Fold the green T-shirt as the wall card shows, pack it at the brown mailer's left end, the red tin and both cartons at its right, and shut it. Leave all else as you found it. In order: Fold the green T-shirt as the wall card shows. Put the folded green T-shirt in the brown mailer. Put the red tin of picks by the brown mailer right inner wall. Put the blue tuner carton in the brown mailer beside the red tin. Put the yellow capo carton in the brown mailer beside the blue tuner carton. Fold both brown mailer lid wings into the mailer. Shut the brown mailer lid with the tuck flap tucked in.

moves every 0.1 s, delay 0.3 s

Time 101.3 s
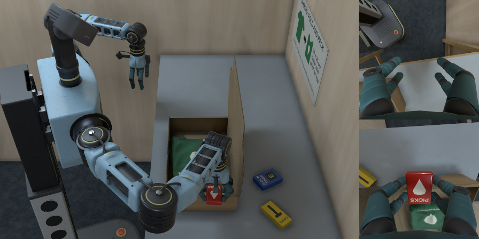C542 R526780474500600500400500505044t519470630i519531631m481531631r481470631e487715411 L457771618500600500519500598069t518542631i519458631m481457631r481543631e383716639

R502500525501498499500
R501500523501498500500
R501501520501498500500
R500506518
R500513516
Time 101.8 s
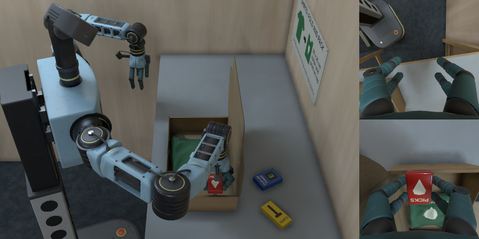C542 R527780485500600500400500503044t519470630i519531631m481531631r481470631e493713417 L457771618500600500519500598069t518542631i519458631m481457631r481543631e383716639

R499520512
R499523508
R499524504
R499524501
R499524500
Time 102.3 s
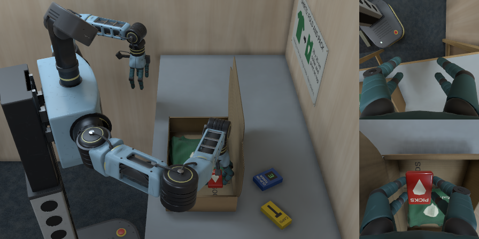C542 R528784492500600500400500501044t519470630i519531631m481531631r481470631e498714423 L457771618500600500519500598069t518542631i519458631m481457631r481543631e383716639

R499524500
R500523499
R499521499
R499517499
R499513500
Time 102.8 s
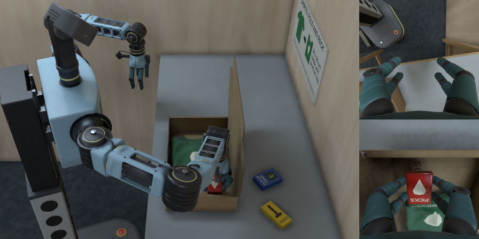C542 R528795494500600500400500501044t519470630i519531631m481531631r481470631e499719426 L457771618500600500519500598069t518542631i519458631m481457631r481543631e383716639

R499508499
R499504499
hold
hold
hold
